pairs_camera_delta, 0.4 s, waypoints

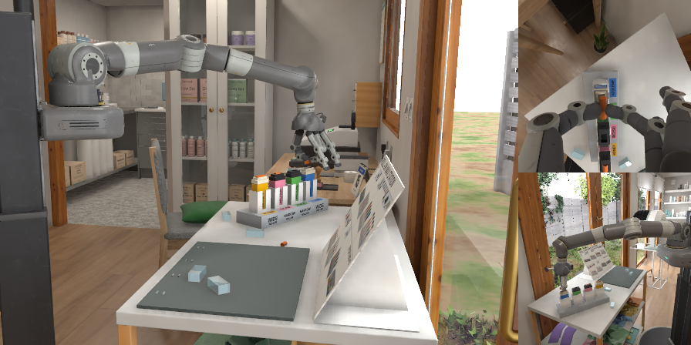R 175 -37 1780, 9 98 20, 67 9 -74, 5, tips 0 -17 158, 30 100 174, 0 11 160, -30 100 174. Base. Camera 438, 1 -99 -17

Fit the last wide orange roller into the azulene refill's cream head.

position x=-4 y=+11 z=+3 rotation rx=+0.7 ry=-0.9 rz=-0.9 grip=-5 thumb thumb_x=+0 thumb_y=+2 thumb_z=-2 index index_x=+0 index_y=+0 index_z=+0 middle middle_x=+0 middle_y=-5 middle_z=-2 ring ring_x=+0 ring_y=+0 ring_z=+0 | base forward=+0 left=+0 turn_left=+0.0
